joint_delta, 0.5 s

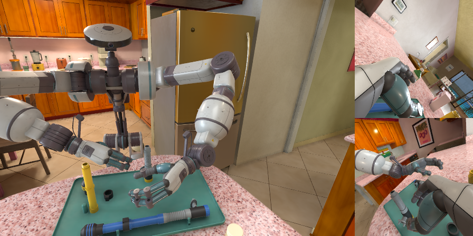R joints 116 46 -120 121 132 -8 18, 526 71 139, -42 68 -60, 84 54 3, 44, tips 21 26 153, 29 91 154, 6 91 155. L joints -52 133 31 100 69 36 109, 723 132 167, -10 -97 -20, -99 10 1, 63, tips 22 -16 153, 30 -99 154, 6 -100 154. Torso joints 544. Camera 1204 166 585, -91 17 -38, 17 98 2

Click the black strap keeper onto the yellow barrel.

R571456491449391294341501t500500500i500501501 L505499500502499499501501t500501500i500500500m500500500 T498
